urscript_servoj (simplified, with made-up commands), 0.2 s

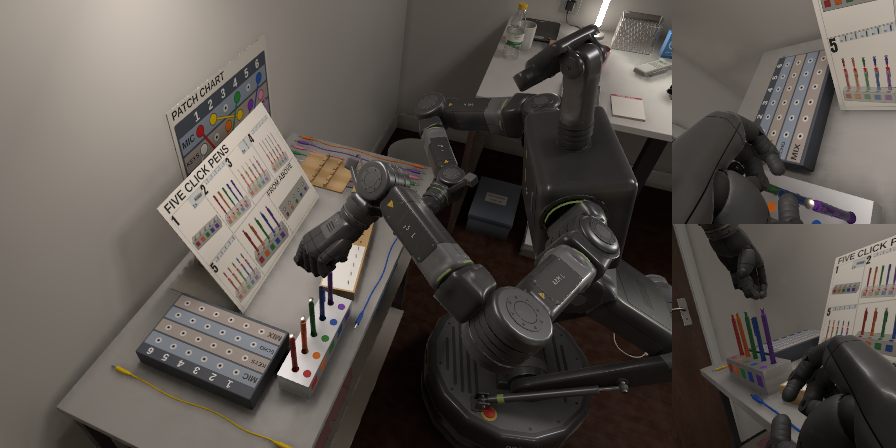R joints 80 34 -98 134 -23 -45 137, 375 112 855, 3 89 -45, 86 20 46, 4, tips 17 33 106, 18 61 108, 6 43 74, -10 40 66, -21 39 60. L joints 127 56 -94 108 71 -93 76, 550 295 960, 0 0 -100, -89 -46 0, 8, tips 18 -30 107, 18 -63 108, 6 -43 74, -10 -40 66, -21 -39 59. Torso joints 147. Base. Camera 442 915 1695, 10 -71 -70, -99 -14 0
right: servoj([1.3885, 0.5918, -1.7130, 2.3459, -0.4073, -0.7905, 2.3936])
right: rq_move(244)
right: set_thumb([0.017, 0.033, 0.106])
right: set_index([0.018, 0.061, 0.108])
right: set_middle([0.006, 0.043, 0.074])
right: set_ring([-0.010, 0.040, 0.066])
right: set_little([-0.021, 0.039, 0.060])
left: servoj([2.2177, 0.9769, -1.6476, 1.8798, 1.2474, -1.6236, 1.3235])
left: rq_move(233)
left: set_thumb([0.018, -0.030, 0.107])
left: set_index([0.018, -0.063, 0.108])
left: set_middle([0.006, -0.043, 0.074])
left: set_ring([-0.010, -0.040, 0.066])
left: set_little([-0.021, -0.039, 0.059])
set_torso([0.147])
set_base([0.000, 0.000, 0.0000])

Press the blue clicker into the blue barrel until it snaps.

right: servoj([1.3870, 0.5912, -1.7134, 2.3443, -0.4083, -0.7898, 2.3939])
right: set_thumb([0.018, 0.033, 0.107])
right: set_middle([0.006, 0.044, 0.074])
left: servoj([2.2086, 0.8779, -1.6119, 1.9282, 1.2778, -1.6435, 1.3871])
left: rq_move(232)
left: set_thumb([0.018, -0.030, 0.106])
left: set_ring([-0.010, -0.040, 0.065])
left: set_little([-0.021, -0.039, 0.060])
set_base([0.000, 0.000, -0.0003])
